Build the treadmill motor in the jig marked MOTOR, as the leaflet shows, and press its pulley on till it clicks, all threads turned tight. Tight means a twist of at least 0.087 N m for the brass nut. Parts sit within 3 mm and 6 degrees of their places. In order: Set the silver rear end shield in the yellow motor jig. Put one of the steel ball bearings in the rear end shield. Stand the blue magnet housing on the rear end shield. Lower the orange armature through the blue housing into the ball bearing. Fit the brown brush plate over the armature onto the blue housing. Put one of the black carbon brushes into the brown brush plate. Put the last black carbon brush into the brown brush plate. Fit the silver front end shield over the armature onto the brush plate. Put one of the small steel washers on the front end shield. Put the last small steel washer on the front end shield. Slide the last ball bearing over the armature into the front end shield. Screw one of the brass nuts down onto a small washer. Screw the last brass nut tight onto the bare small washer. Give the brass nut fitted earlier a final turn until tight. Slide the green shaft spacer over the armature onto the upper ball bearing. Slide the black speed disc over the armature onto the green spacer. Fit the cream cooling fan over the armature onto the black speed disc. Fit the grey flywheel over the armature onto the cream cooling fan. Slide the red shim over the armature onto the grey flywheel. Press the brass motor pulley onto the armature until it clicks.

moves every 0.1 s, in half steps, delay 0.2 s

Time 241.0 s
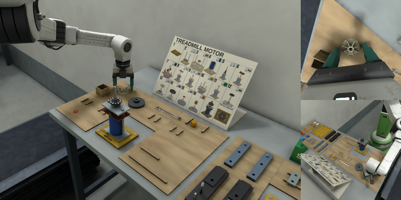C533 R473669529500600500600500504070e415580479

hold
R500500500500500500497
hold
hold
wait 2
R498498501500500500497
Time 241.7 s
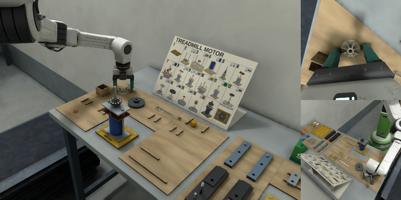C533 R473671529500600500600500504070e415581478

hold
R500498500500500500497
hold
R499500498500500500497
hold
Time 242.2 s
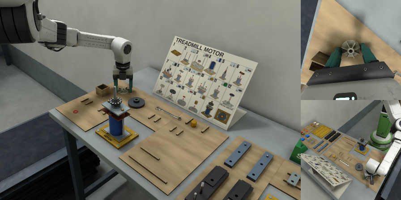C533 R473671529500600500600500504061e415581478

R500500500500500500497
hold
R500498500500500500497
hold
R500498500500500500497
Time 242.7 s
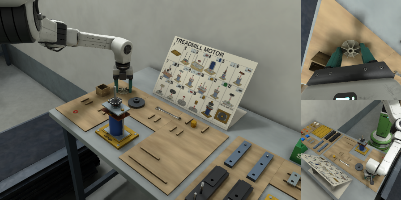C533 R473671529500600500600500504056e415581478

R500500500500500500497
hold
R499500498500500500497
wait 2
R500478500
R501454498
R501428483
R501414460e450458508
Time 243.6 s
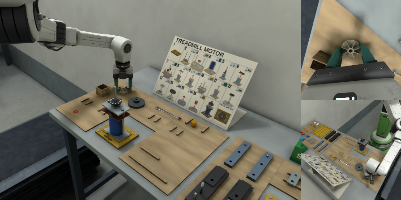C533 R473668529500600500600500504056e415581479

R501414431e438454504
R500424408e439460499
R501432396
R500434394
R502434393
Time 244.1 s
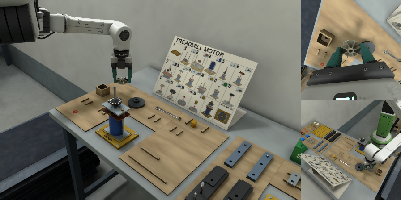C533 R473648513500600501600500504056e401571480

R501434396
R500434394
R502432393e486472502
R502432395e493468506
R502434395
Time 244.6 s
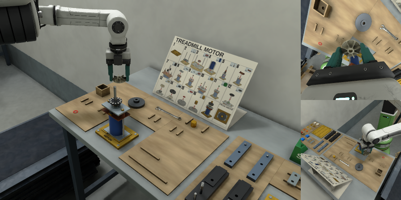C533 R473631485500600501600500504056e392564478

R502434393
R502434395
R502442399
R503458410
R501490441
